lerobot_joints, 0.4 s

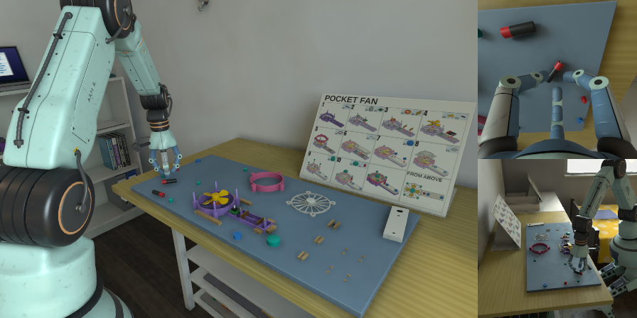R joints -38 25 101 -10 45 -12, 376 304 56, 0 0 -100, 55 83 1, 26, tips 0 -24 146, 17 10 145, -17 10 145. Torso joints 147. Base. Camera -111 -498 441, 67 64 -37, 67 -74 -6
{"j1.pos": -37.9, "j2.pos": 24.7, "j3.pos": 100.9, "j4.pos": -9.7, "j5.pos": 45.4, "j6.pos": -12.2, "grip.pos": 18, "thumb_x.pos": 0.0, "thumb_y.pos": -23.8, "thumb_z.pos": 145.7, "index_x.pos": 16.7, "index_y.pos": 9.8, "index_z.pos": 145.2, "middle_x.pos": -16.7, "middle_y.pos": 9.8, "middle_z.pos": 145.2, "t1.pos": 147.3, "forward.pos": 0.0, "left.pos": 0.0, "turn_left.pos": 0.0}

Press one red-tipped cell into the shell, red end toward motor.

{"j1.pos": -37.6, "j2.pos": 25.8, "j3.pos": 101.4, "j4.pos": -10.0, "j5.pos": 43.8, "j6.pos": -8.6, "grip.pos": 24, "thumb_x.pos": 0.0, "thumb_y.pos": -25.3, "thumb_z.pos": 146.9, "index_x.pos": 21.5, "index_y.pos": 12.6, "index_z.pos": 146.7, "middle_x.pos": -21.6, "middle_y.pos": 12.5, "middle_z.pos": 146.7, "t1.pos": 147.3, "forward.pos": 0.1, "left.pos": 0.0, "turn_left.pos": 0.0}
